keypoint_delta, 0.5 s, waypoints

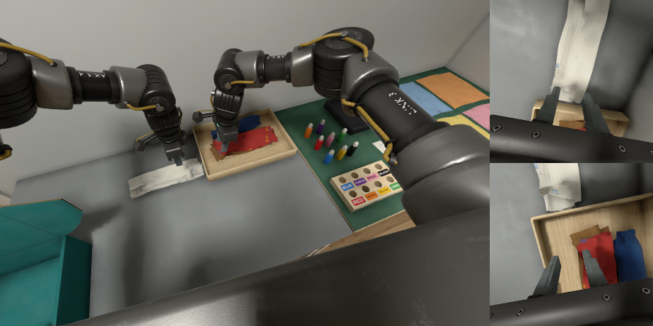R -81 555 470, -18 98 4, -37 -10 92, 36. L -229 555 411, -10 99 8, -37 -11 92, 36. Base. Head -14 55. Camera 673, 0 82 57, 100 0 0

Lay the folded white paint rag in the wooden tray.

R378548444495493472495504472 L387548449484505466484493466 B500500500
